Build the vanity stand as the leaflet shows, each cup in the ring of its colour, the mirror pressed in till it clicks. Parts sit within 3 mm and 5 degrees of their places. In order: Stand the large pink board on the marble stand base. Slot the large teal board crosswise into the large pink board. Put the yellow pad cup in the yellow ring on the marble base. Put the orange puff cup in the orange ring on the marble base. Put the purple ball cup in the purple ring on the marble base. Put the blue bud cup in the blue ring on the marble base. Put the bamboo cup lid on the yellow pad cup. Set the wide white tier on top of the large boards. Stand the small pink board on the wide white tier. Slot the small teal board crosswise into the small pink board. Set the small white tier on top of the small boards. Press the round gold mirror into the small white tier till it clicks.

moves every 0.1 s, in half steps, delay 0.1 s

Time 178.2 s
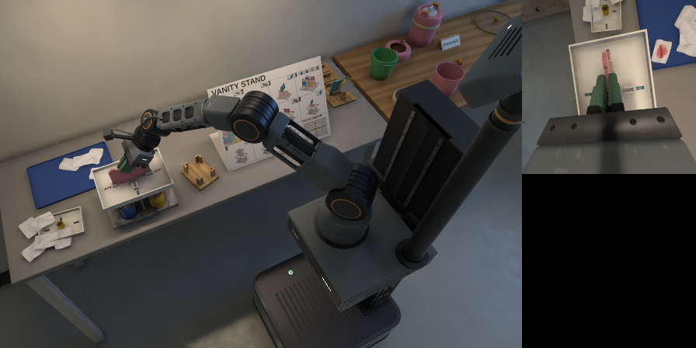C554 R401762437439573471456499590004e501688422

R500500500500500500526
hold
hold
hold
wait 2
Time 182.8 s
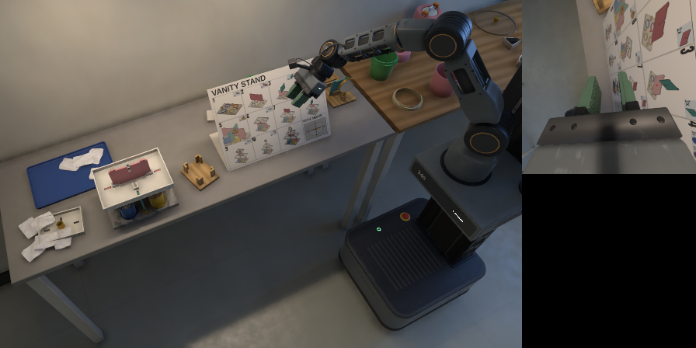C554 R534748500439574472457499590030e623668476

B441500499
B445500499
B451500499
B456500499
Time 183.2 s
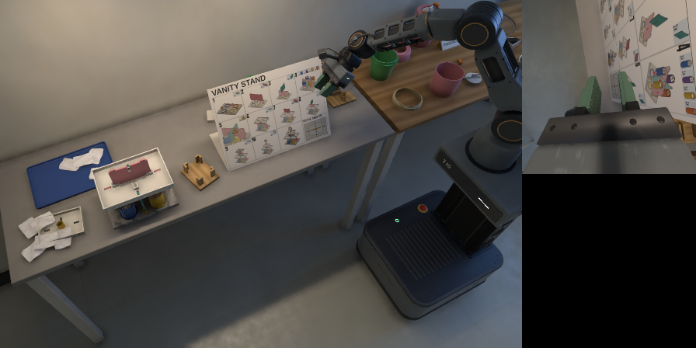C554 R556748512439574472458499591030e646668488

B461500500
B467500500
B473500500
B480500499
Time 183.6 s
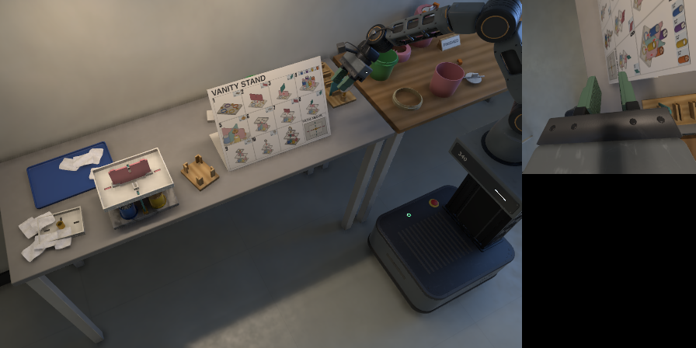C554 R571748519439574472458499591030e662668496

B487500500
B494500500
hold
hold
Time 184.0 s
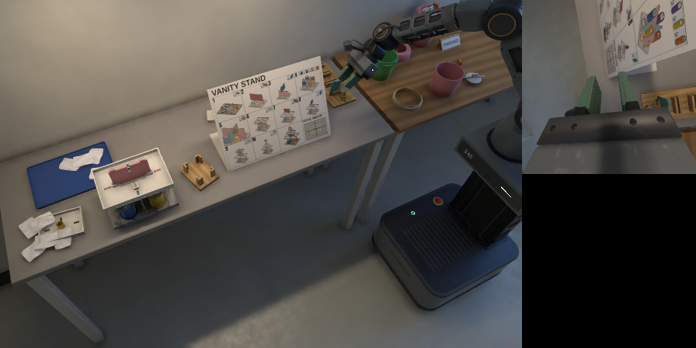C554 R575748522439574472458499591030e667668498

hold
hold
R506508521
R511518545
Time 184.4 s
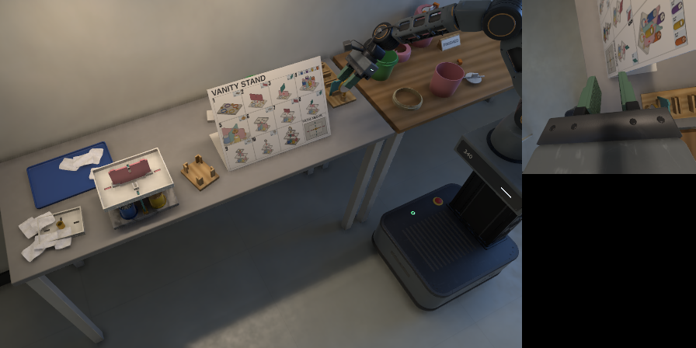C554 R575748522439574472458499591030e667668498

R519526570500498497500
R522532588
R527538599502500499500
R528540601502500499500
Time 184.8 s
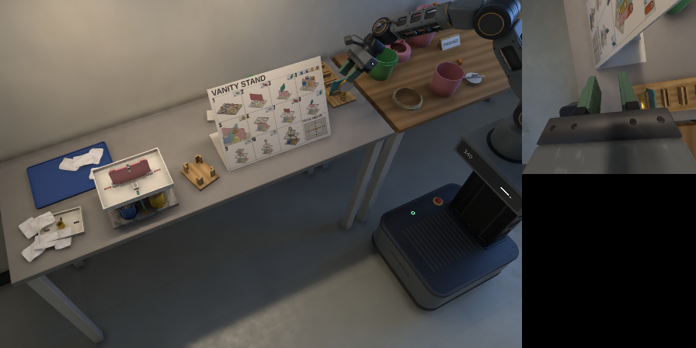C554 R579755538440575472457500590030e666673506

R527538599503498497500
R527540599
R523550592502500499500
R521558576500500497500
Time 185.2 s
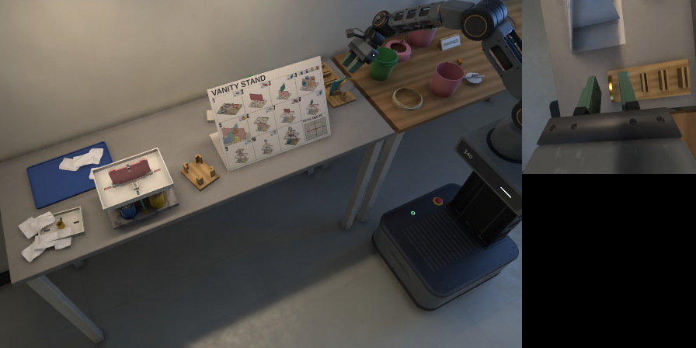C554 R585763560441576472456499590030e666684518

R513560551
R507556528
R503542510
R501524502
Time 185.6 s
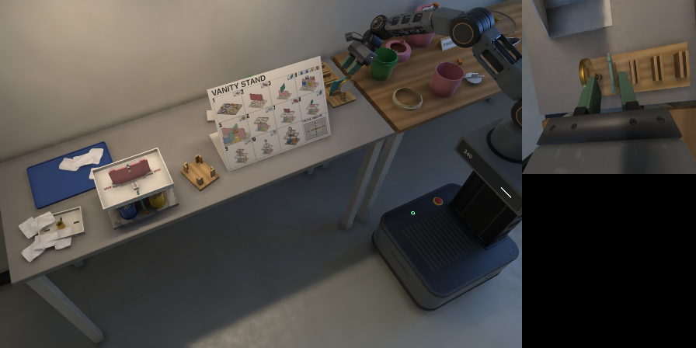C554 R588776570442577472456500590030e665697527

R500508500
hold
hold
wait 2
R500516500
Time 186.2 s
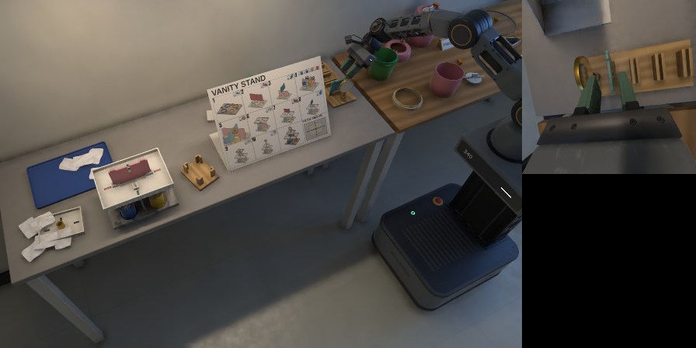C554 R588778570442577472456499590030e664699527

R500534500502500499500
R500546500
R500546500
R500534500
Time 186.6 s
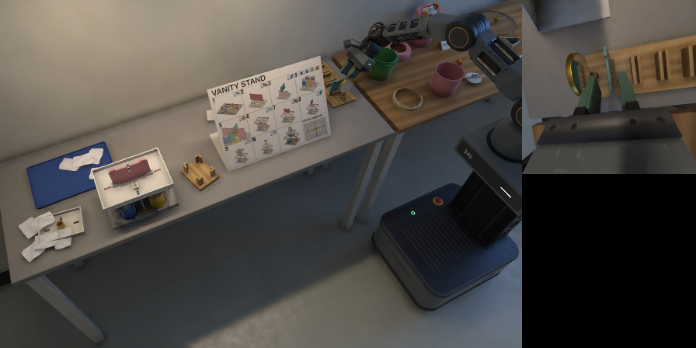C554 R588784570443577473456499590030e663702528

R500518500
R500508500501500502500
hold
hold
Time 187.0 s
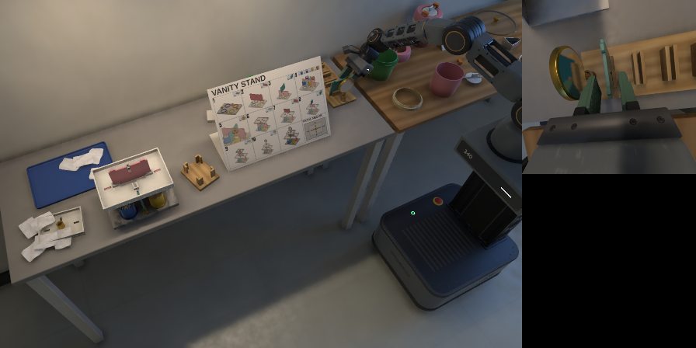C554 R588789570442577473456498590030e663706529

hold
hold
R500500500500500500470
hold
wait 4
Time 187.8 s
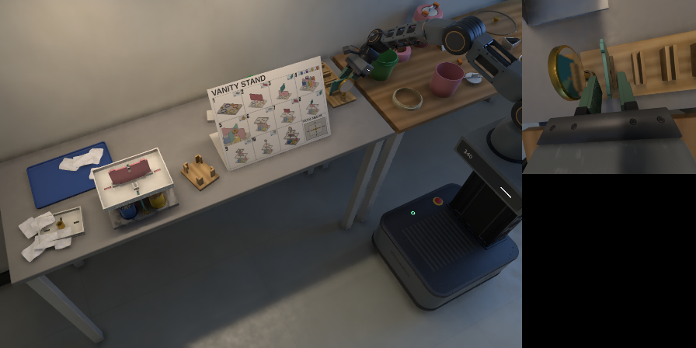C554 R588789570442577473456498590023e663706529

hold
hold
hold
hold
R500486500
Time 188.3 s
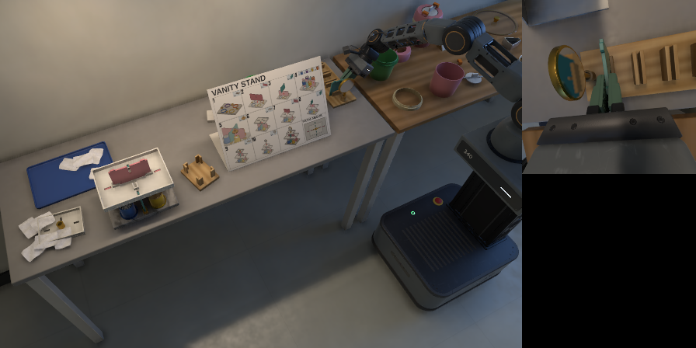C554 R588789570442577473456498590004e663706529

R500464500
R500438500
R500412500
R503398497499502498500
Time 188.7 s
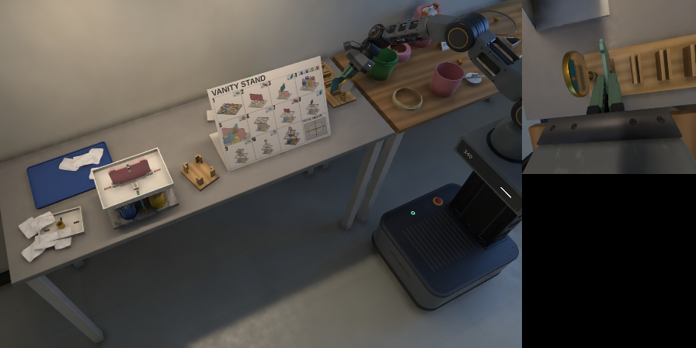C554 R588782570442577473456498590004e664701528

R509392492496506495500
R519400482496512493500
R531412472495522488500
R542432463496530485500
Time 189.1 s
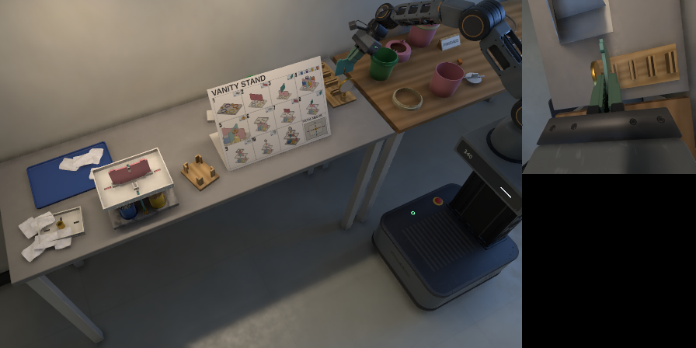C554 R590760568443578475461501592004e668686522

R548454461495532484500
R546472462496534485500
R548480464498536488500
R549480462501536492500
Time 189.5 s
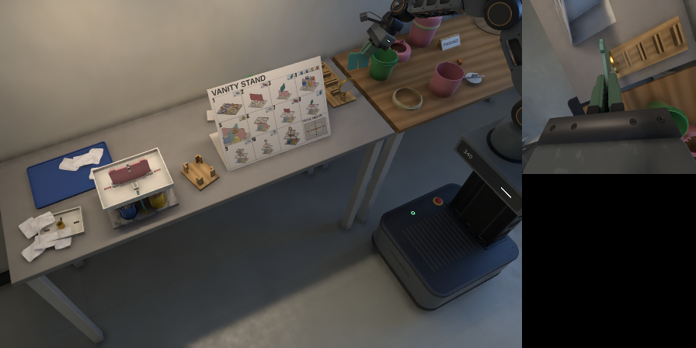C554 R600749560447583485484507598004e676669511

R549478462502536493500
R546474465505536496500
R545470463507536499500
R543466465508534504500
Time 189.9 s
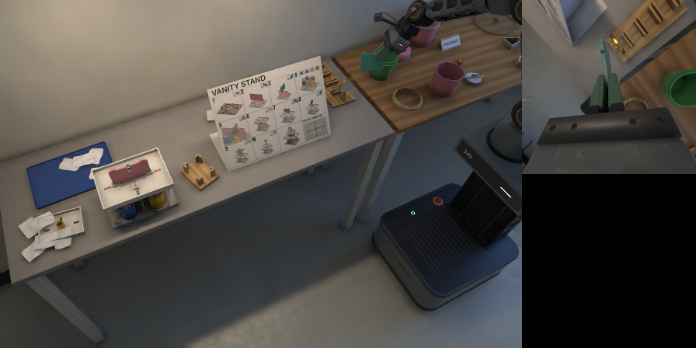C554 R610744552448586502512506599004e686658499

R539460466509534508500
R534458469510530512500
R528462474510526512500
R519470479507518512500
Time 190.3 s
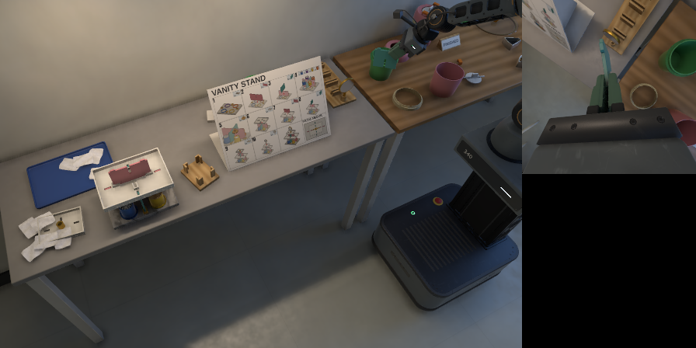C554 R619736544446582521536501593004e698651485

R511476486505512509500
R506486492502508506500
R503494497501502502500
hold
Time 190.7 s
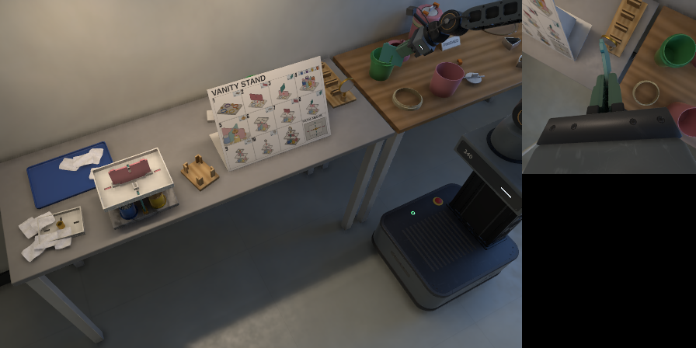C554 R622730541443577530546500589004e705649478

hold
hold
hold
B501500500
B504500500
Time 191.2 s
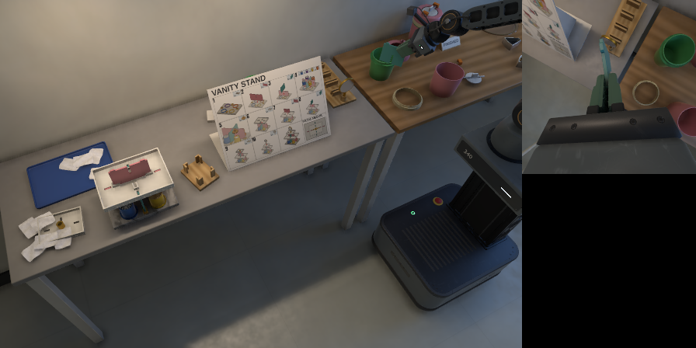C554 R622730541443577530546500589004e705649478

B509500500
B515500500
B520500500
B524500499
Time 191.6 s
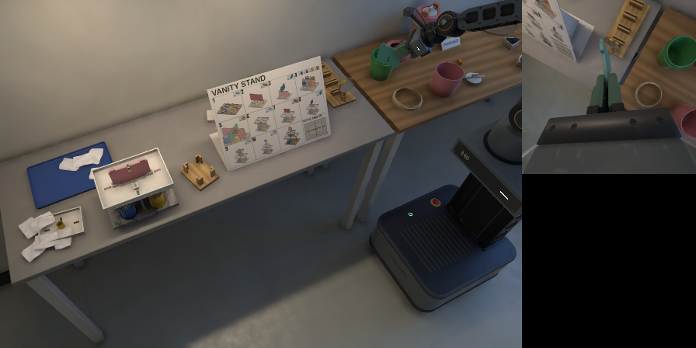C554 R618730539443577530546500589004e701649476

B529500499
B533500499
B537500500
B542500500
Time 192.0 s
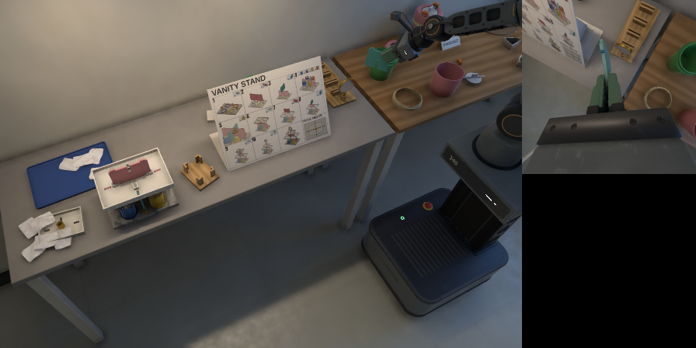C554 R607730533443577530546500589004e691649471

B546500500
B550500499
B554500499
B557500499
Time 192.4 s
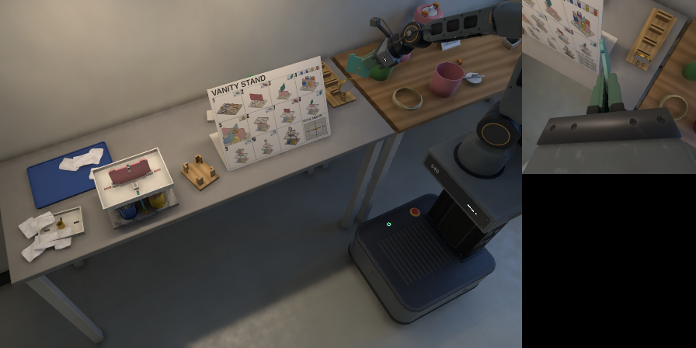C554 R588730524443577530546500589004e673649462

B560500499
B564500499
B565500499
B568500500
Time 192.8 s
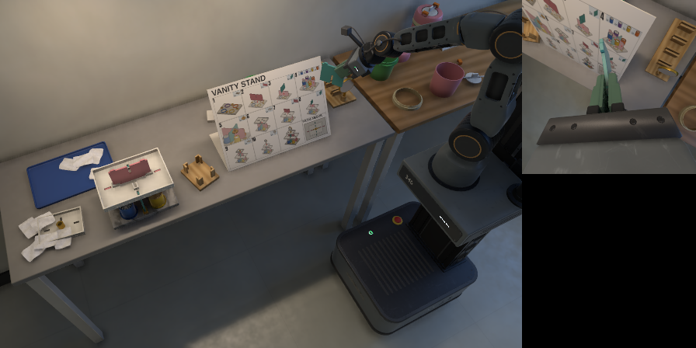C554 R565730513443577530547500589004e650649451

B570500500
B572500499
B572500499
R500500500 B574500499
